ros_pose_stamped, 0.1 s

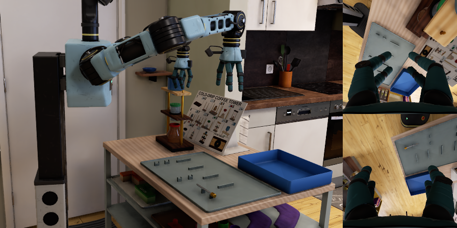R 523 -226 1283, 0 -1 -100, 0 100 -1, 112, tips 19 -66 131, 19 66 131, -19 66 131, -19 -66 131. L 485 324 1191, 0 0 -100, 70 71 0, 34, tips 19 25 131, 19 -25 131, -19 -24 131, -19 25 131. Base. Camera 34 -1567 1509, 20 95 -23, 98 -20 3
right_pose: {position: {x: 0.5232, y: -0.2259, z: 1.2833}, orientation: {x: 0.000, y: -1.000, z: 0.003, w: 0.000}}
right_gripper: {position: 0.1117}
right_thumb: {thumb_x: 0.0186, thumb_y: -0.0659, thumb_z: 0.1311}
right_index: {index_x: 0.0186, index_y: 0.0658, index_z: 0.1312}
right_middle: {middle_x: -0.0186, middle_y: 0.0658, middle_z: 0.1312}
right_ring: {ring_x: -0.0186, ring_y: -0.0658, ring_z: 0.1312}
left_pose: {position: {x: 0.4848, y: 0.3241, z: 1.1912}, orientation: {x: 0.381, y: 0.925, z: -0.001, w: 0.001}}
left_gripper: {position: 0.0341}
left_thumb: {thumb_x: 0.0187, thumb_y: 0.0253, thumb_z: 0.1312}
left_index: {index_x: 0.0186, index_y: -0.0250, index_z: 0.1313}
left_middle: {middle_x: -0.0186, middle_y: -0.0243, middle_z: 0.1307}
left_ring: {ring_x: -0.0186, ring_y: 0.0247, ring_z: 0.1311}
base: {forward: 0.0000, left: 0.0000, turn_left: 0.000}

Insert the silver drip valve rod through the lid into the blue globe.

right_pose: {position: {x: 0.5242, y: -0.2317, z: 1.2817}, orientation: {x: 0.000, y: -1.000, z: 0.000, w: 0.001}}
right_thumb: {thumb_x: 0.0186, thumb_y: -0.0658, thumb_z: 0.1312}
right_index: {index_x: 0.0186, index_y: 0.0657, index_z: 0.1312}
right_middle: {middle_x: -0.0186, middle_y: 0.0657, middle_z: 0.1312}
right_ring: {ring_x: -0.0186, ring_y: -0.0657, ring_z: 0.1312}
left_pose: {position: {x: 0.4858, y: 0.3188, z: 1.1923}, orientation: {x: 0.381, y: 0.925, z: 0.001, w: 0.000}}
left_gripper: {position: 0.0342}
left_index: {index_x: 0.0186, index_y: -0.0247, index_z: 0.1313}
left_middle: {middle_x: -0.0186, middle_y: -0.0240, middle_z: 0.1306}
left_ring: {ring_x: -0.0186, ring_y: 0.0245, ring_z: 0.1308}
base: {forward: 0.0089, left: -0.0412, turn_left: 0.051}
